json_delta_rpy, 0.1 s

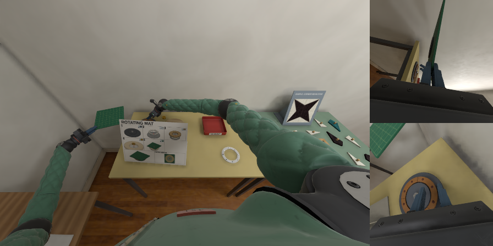R 939 95 48, 21 67 -71, 84 -49 -21, 30. L 880 490 87, 65 -76 0, 0 0 100, 5. Base. Head -14 48. Camera 142 -15 814, 64 -17 -75, -25 -97 1

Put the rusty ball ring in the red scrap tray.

{"right": {"position": {"x": -0.4, "y": 1.1, "z": -4.8}}, "left": {"grip": 0.00}}
